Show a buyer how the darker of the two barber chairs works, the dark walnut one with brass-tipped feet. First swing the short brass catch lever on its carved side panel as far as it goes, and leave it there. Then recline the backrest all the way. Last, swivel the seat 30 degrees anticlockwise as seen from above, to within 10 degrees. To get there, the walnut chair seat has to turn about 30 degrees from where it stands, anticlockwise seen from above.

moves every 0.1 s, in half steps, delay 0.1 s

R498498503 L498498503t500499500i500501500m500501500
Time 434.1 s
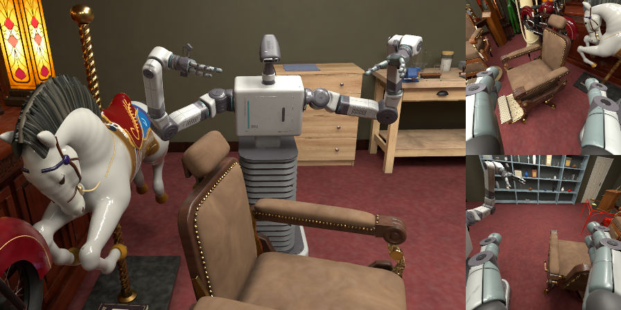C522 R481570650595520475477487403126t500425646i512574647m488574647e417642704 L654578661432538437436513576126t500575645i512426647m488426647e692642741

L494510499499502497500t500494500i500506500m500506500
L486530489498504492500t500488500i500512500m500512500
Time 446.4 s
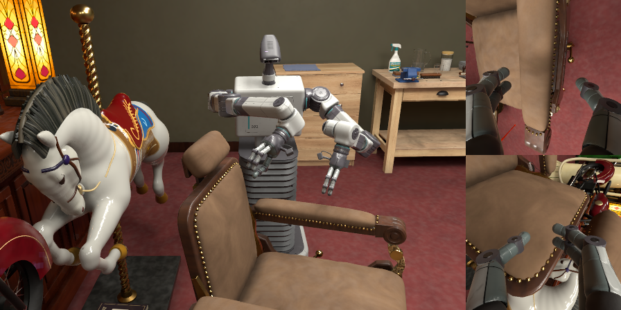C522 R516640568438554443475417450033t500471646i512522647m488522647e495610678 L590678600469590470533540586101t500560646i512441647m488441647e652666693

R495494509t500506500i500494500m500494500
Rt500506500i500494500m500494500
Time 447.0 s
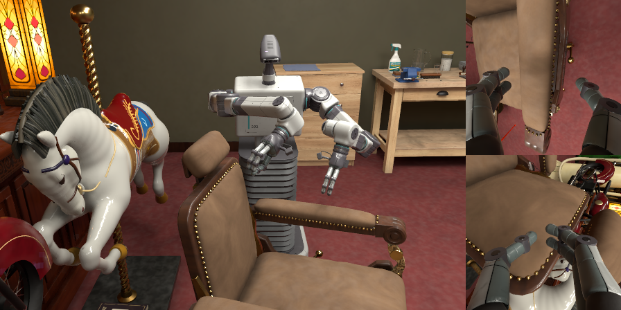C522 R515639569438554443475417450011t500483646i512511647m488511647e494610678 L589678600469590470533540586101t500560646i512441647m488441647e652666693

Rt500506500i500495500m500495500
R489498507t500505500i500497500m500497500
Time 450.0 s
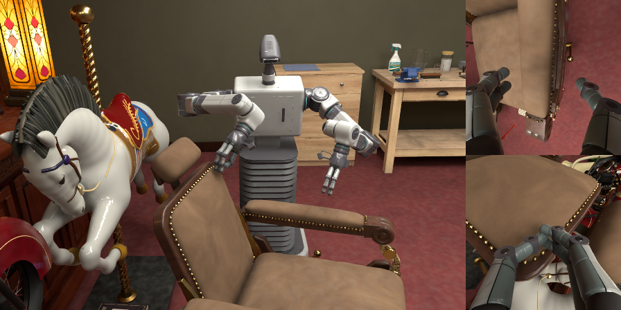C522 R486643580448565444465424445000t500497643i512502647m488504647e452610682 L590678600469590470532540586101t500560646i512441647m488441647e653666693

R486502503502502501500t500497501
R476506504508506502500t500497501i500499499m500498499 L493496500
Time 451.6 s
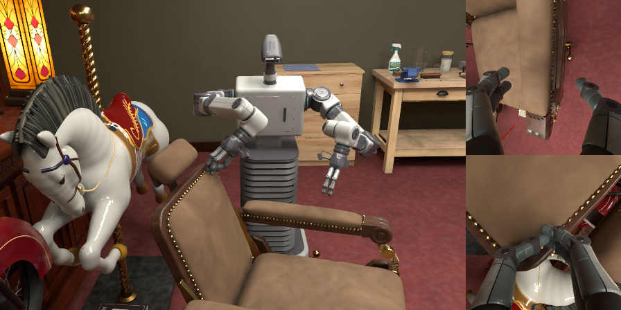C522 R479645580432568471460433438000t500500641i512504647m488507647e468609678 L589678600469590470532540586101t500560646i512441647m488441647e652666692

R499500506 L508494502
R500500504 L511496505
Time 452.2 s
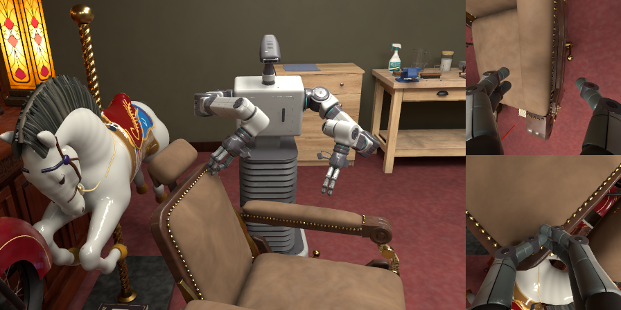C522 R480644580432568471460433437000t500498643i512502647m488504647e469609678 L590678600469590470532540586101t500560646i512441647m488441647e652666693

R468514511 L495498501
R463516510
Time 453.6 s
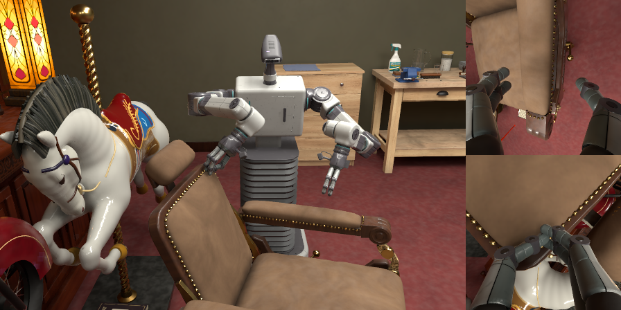C522 R477645581434568468461433437000t500500641i512503646m488504647e461609679 L590678600468590470532540586101t500560646i512441647m488441647e652666693

R453522511
hold
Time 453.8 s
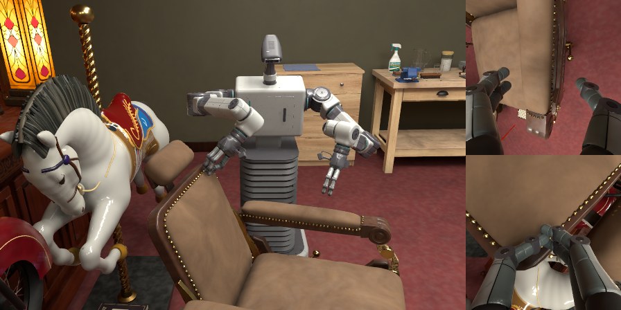C522 R476646582434568468461432437000t500500641i512503646m488504647e460609679 L590678600468590470532540586101t500560646i512441647m488441647e652666693

hold
hold
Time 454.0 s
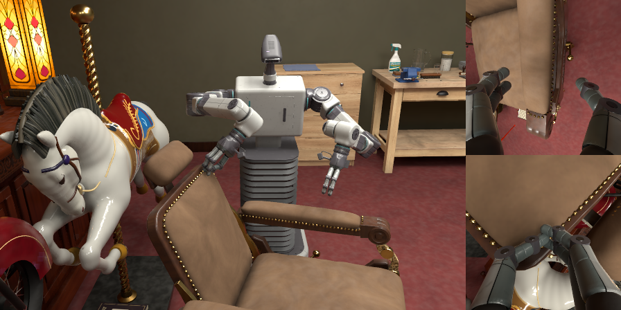C522 R475646582434568468461432437000t500500641i512503646m488504647e459609680 L590678600468590470532540586101t500560646i512441647m488441647e652666693

hold
R457520509503506499500
R452522510
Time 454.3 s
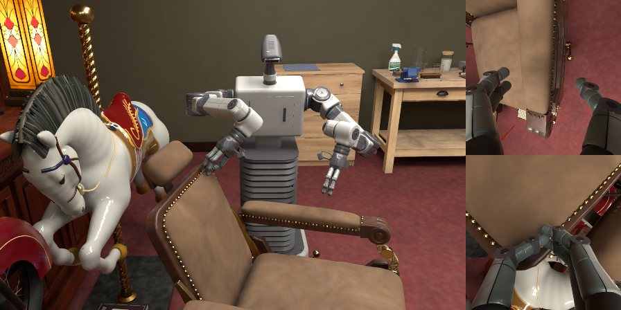C522 R475646582434568468461432437000t500500641i512503646m488504647e459609680 L590678600468590470532540586101t500560646i512441647m488441647e652666693

R446524512502506497500
R442528514
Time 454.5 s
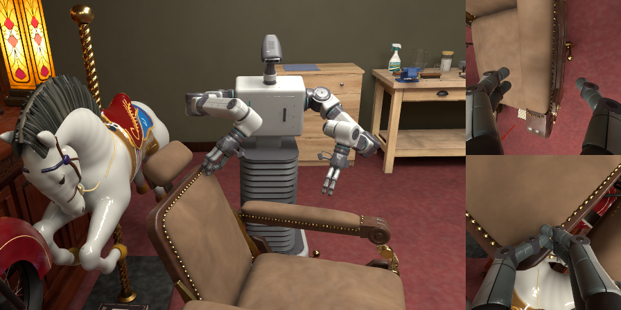C522 R475646582434568468461432437000t500500641i512503646m488504646e458609680 L590678600468590470532540586101t500560646i512441647m488441647e652666693

R440530515502506497500
R438530516503508495500
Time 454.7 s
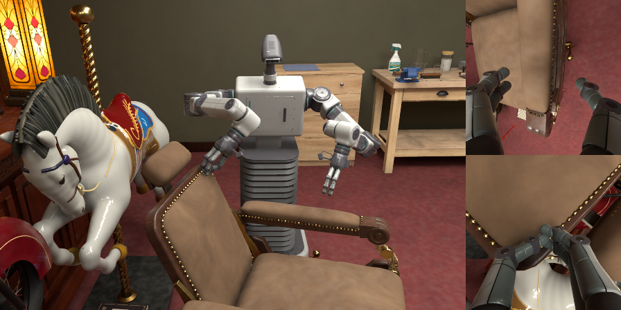C522 R474646582435569467460433438000t500500641i512503646m488504646e456610680 L590678600468590470532540586101t500560646i512441647m488441647e652666693

R437532515501508494500
R437534515501508494500
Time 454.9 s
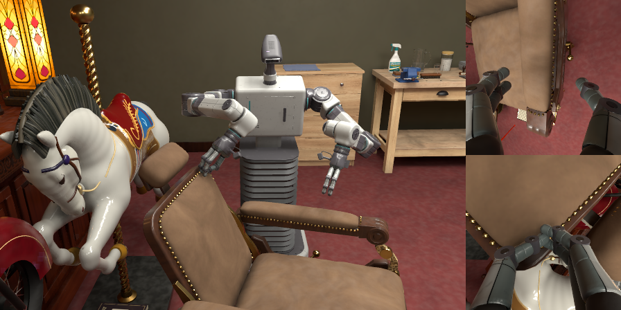C522 R471647583437570467459433438000t500500641i512503646m488504646e453610681 L590678600468590470532540586101t500560646i512441647m488441647e652666693

R436534517501506494500
R436536517501506494500
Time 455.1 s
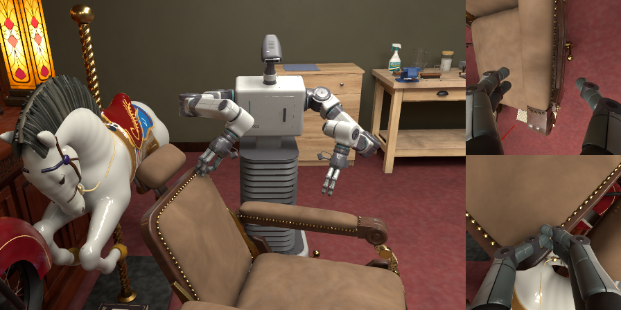C522 R469648584438571466457434439000t500500641i512503646m488504646e450611682 L590678600468590470532540586101t500560646i512441647m488441647e652666693

R434538516501506494500
R434538516501508494500
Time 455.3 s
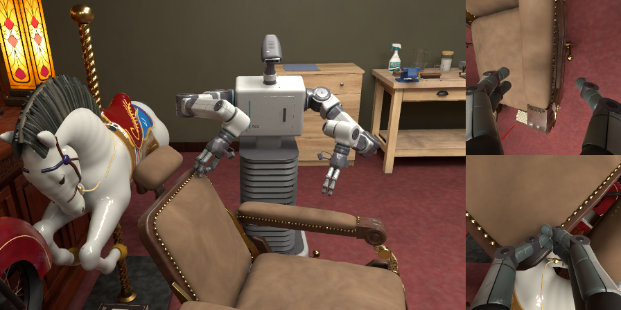C522 R467649584440572466456434439000t500500641i512503646m488504646e447611683 L590678600468590470532540586101t500560646i512441647m488441647e652666693

R434540516502508492500
R434542516502506492500
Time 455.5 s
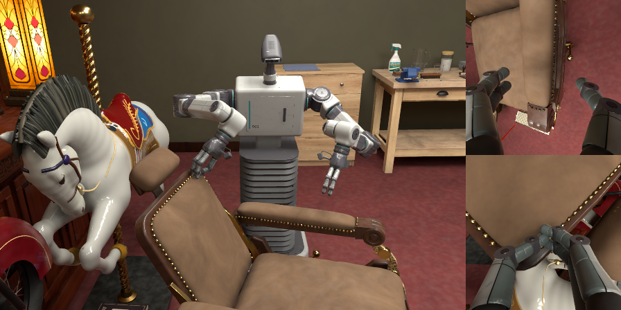C522 R464651585442573465454435440000t500500641i512503646m488504646e444612685 L590678600468590470532540586101t500560646i512441647m488441647e652666693

R434542516503506495500
R436544517503506495500
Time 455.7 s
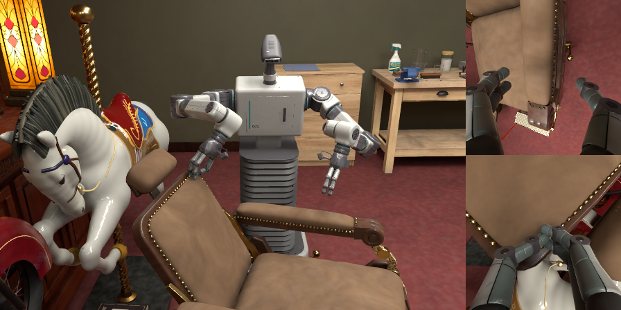C522 R462652586444575464452436440000t500500641i512503646m488504646e440613686 L590678600468590470532540586101t500560646i512441647m488441647e652666693

R437544515502506492500
R437546515502506492500
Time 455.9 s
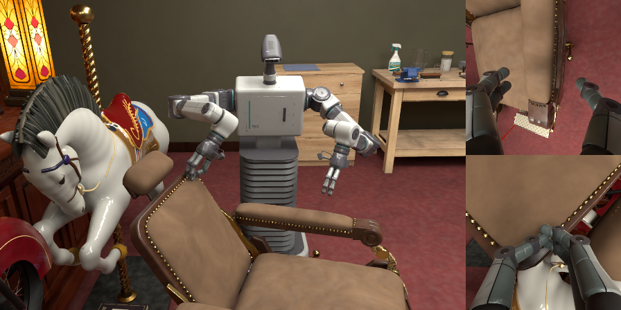C522 R459653587446576464451436441000t500500641i512503646m488504646e438614687 L590678600468590470532540586101t500560646i512441647m488441647e652666693

R437546515501506494500
R438548516503506495500
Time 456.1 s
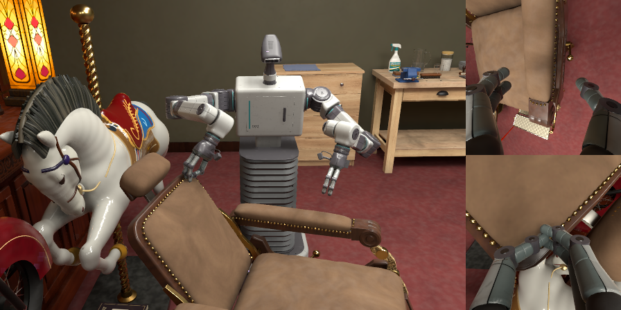C522 R457655588448577463449438441000t500500641i512503646m488504646e435615689 L590678600468590470532540586101t500560646i512441647m488441647e652666693

R440548515504506493500
R440548515504506493500
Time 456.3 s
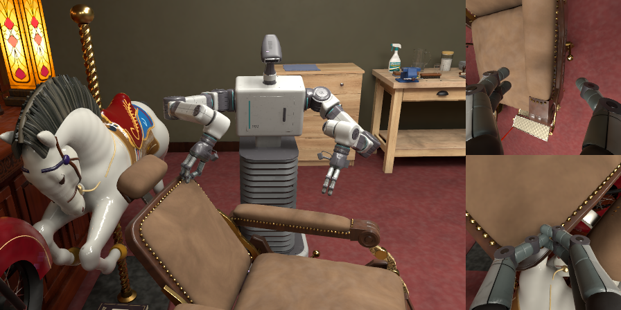C522 R454656588450578462447438442000t500500641i512503646m488504646e432616691 L590678600468590470532540586101t500560646i512441647m488441647e652666693

R500498500499500502500
hold
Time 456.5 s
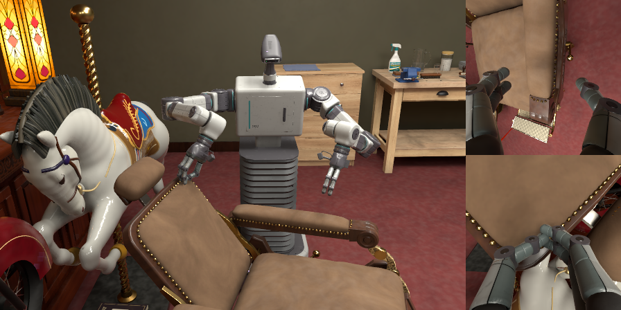C522 R452658589452579462446439442000t500500641i512503646m488504646e430617692 L590678600468590470532540586101t500560646i512441647m488441647e652666693

Rt500499502i500497498m500496498
R501494503i500497498m500496498
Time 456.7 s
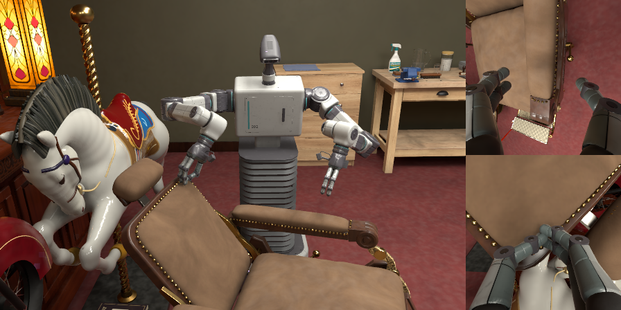C522 R452658588451578462447438442000t500498642i512502646m488503647e431617691 L588678600469590470533539586101t500560646i512441647m488441647e652666692

R510492504t500501500i500496497m500495497
R506496501t500502499i500495497m500494497
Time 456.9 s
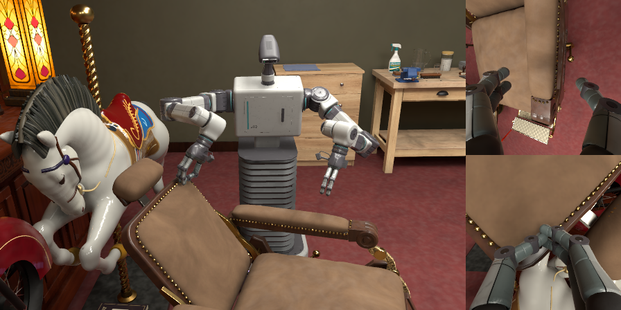C522 R452658589451578462447438442000t500498642i512503646m488503647e431616691 L588678600469590470532540586101t500560646i512441647m488441647e652666693

R495506504t500499501i500497499m500496498 L499500502
R482512506t500496502i500499499m500498499 L496500500
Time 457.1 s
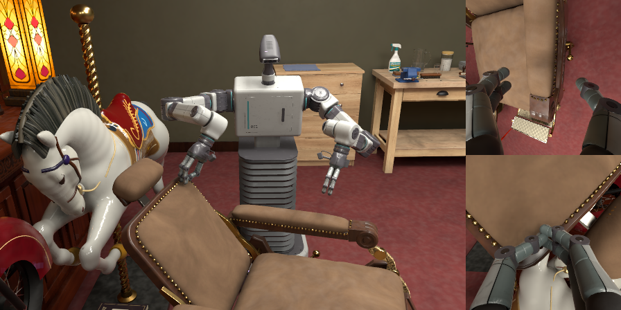C522 R453657589451578462447438442000t500498642i512503646m488503647e431616691 L590678600469590470532540586101t500560646i512441647m488441647e653666693

R478514510m500499499 L495498501
R476514509i500498499m500497499 L495498501
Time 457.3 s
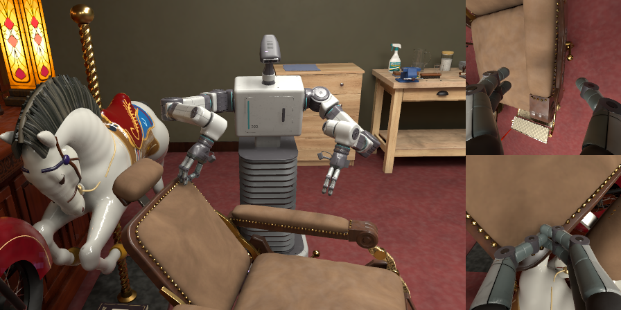C522 R452658589451578462447438442000t500498643i512503646m488503647e431617692 L590678600469590470532540586101t500560646i512441647m488441647e653666693

R476516509t500498501i500496498m500495498
R480518506t500498502m500495498
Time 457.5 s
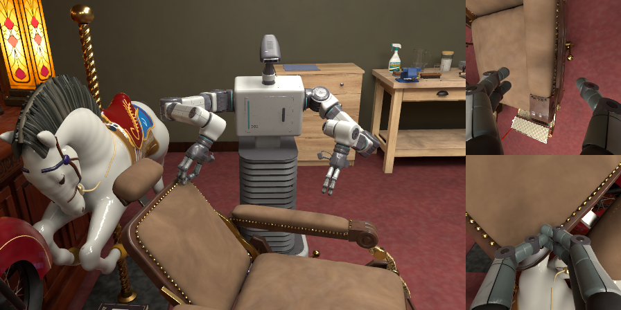C522 R451658589451578461447438442000t500499641i512504646m488504647e429617692 L590678600469590470532540586101t500560646i512441647m488441647e653666693

R477520507503502499500t500499502i500495498 L497498501
R471522508t500500501m500494497 L495498501
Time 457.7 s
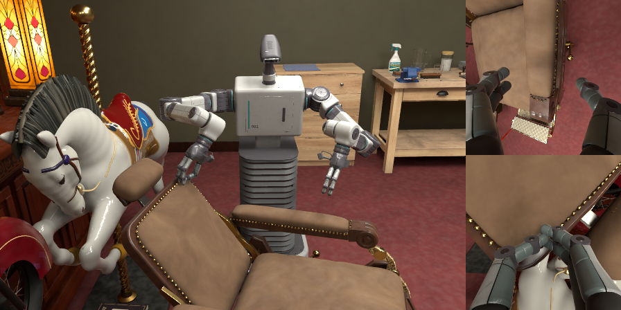C522 R451658589451578461447438442000t500500641i512503646m488504647e429617693 L590678600469590470532540586101t500560646i512441647m488441647e652666693

R469524509502502497500t500500501i500494497m500493497
R466526510502504497500i500493497m500492497
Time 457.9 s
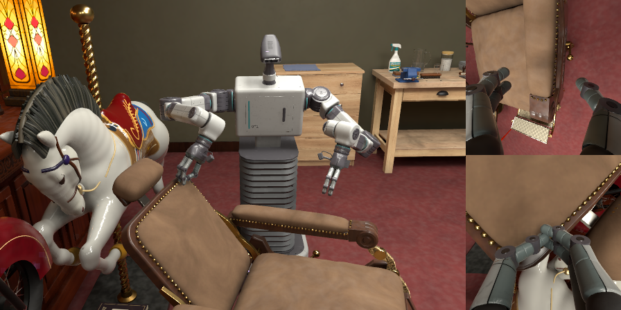C522 R451658589451578460447438442000t500500641i512504646m488505647e429617693 L590678600468590470532540586101t500560646i512441647m488441647e652666693

R463530510t500501500i500492497m500491497
R460532511504506498500
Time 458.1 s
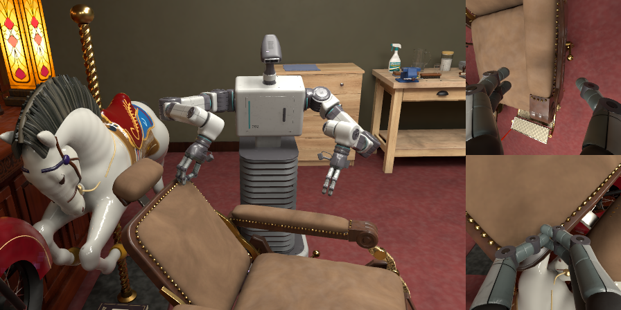C522 R451658589453578459447438442000t500500641i512503646m488505646e428618694 L590678600468590470532540586101t500560646i512441647m488441647e652666693

R457536513t500503499i500492496m500490496
R454538514504506498500i500491495
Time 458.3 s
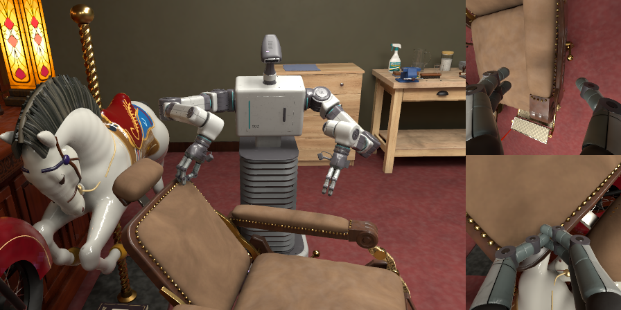C522 R451658589453578459447438442000t500500641i512503646m488504646e427618694 L590678600468590470532540586101t500560646i512441647m488441647e652666693

R454538514504504498500t500504498m500489496
R456538515505504496500t500505498i500490495
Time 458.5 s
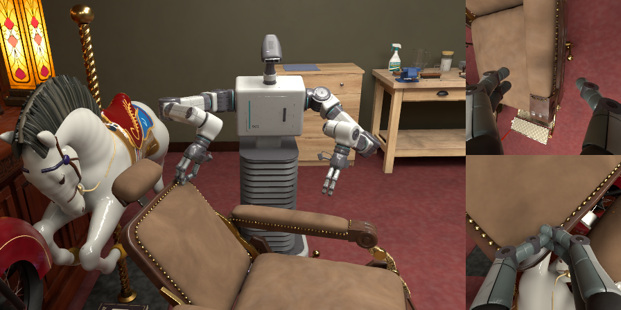C522 R450659590454579459446438443000t500501641i512503646m488504645e426618695 L590678600468590470532540586101t500560646i512441647m488441647e652666693

R458536514m500488495
R464534513505506499500t500506497i500489495
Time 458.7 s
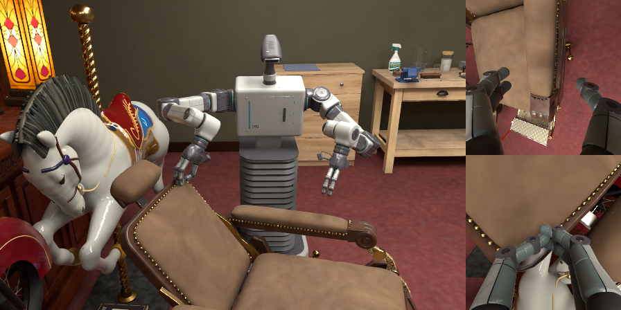C522 R449660590456579458445439443000t500501641i512502646m488504645e425619696 L589678600468590470532540586101t500560646i512441647m488441647e652666693

R465532511t500507496m500487495
R467532512504506498500t500508496i500488494
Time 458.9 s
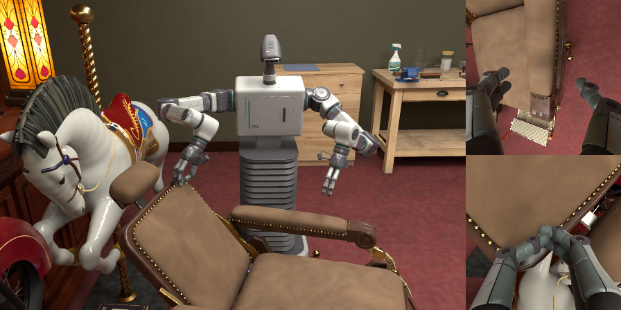C522 R448661590456579458445439443000t500501641i512502646m488504645e424619696 L590678600468590470532540586101t500560646i512441647m488441647e652666693

Ri500487494m500486495
R467532512t500509495i500487493m500485494 L495496501
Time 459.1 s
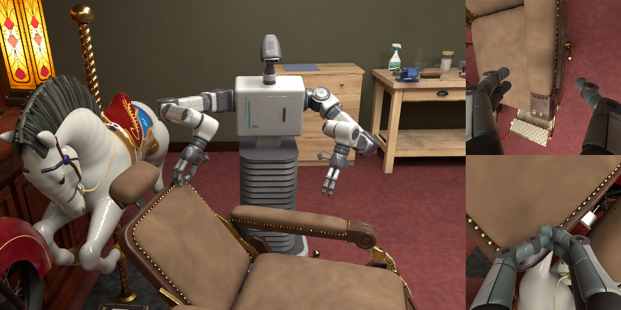C522 R448661590456580458445439443000t500501641i512502646m488504645e424619696 L590678600468590470532540586101t500560646i512441647m488441647e652666693

Rt500509495i500486493
Rt500510494m500484493
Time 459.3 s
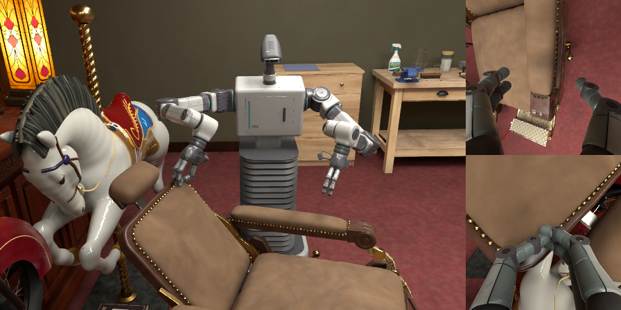C522 R448661590457580458444440443000t500501641i512502646m488504645e424619697 L590678600468590470532540586101t500560646i512441647m488441647e652666693

Rt500511494i500485492
R467532512t500511493m500483492
R464534513t500512493i500484492m500482492
R464536513t500509495i500486493m500484494
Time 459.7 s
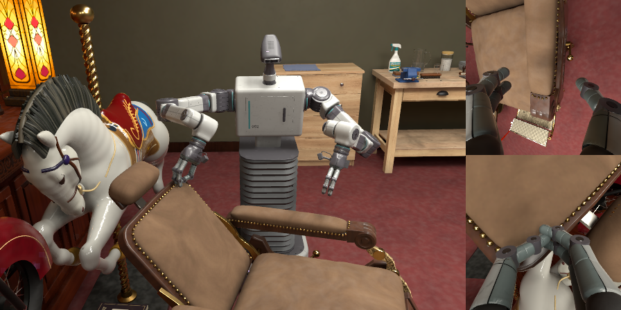C522 R447661590457580458444439443000t500502640i512502645m488504645e424619697 L590678600468590470532540586101t500560646i512441647m488441647e652666693

R463536515505506499500t500503498i500491496m500490497
R464536513t500497501i500497499m500495499
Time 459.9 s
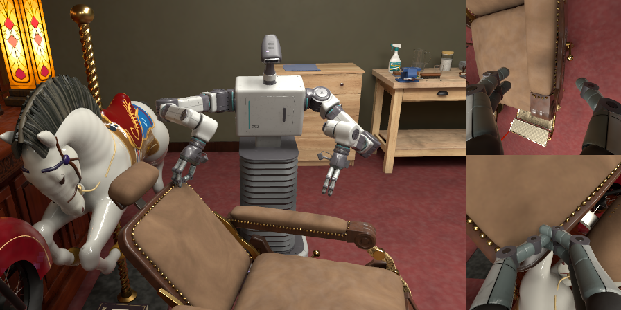C522 R447661590457580458444439443000t500502641i512502645m488503645e423620697 L590678600468590470532540586101t500560646i512441647m488441647e652666693

R464536513504504498500t500492503i500501501m500499501 L496496502
Rt500498501i500497499m500495499
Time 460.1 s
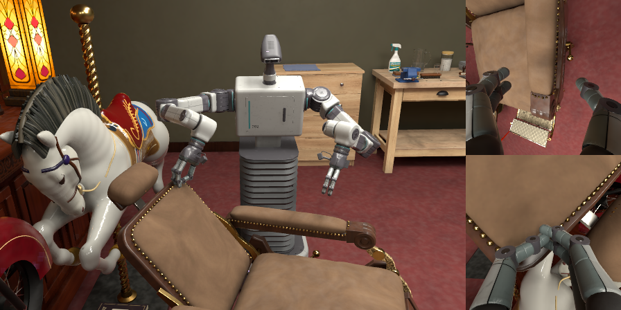C522 R446662590457580458444440443000t500500641i512502646m488504645e423620697 L590678600468590470532540586101t500560646i512441647m488441647e652666693

R467534512t500506497i500490495m500488496
Rt500514492i500484491m500482492
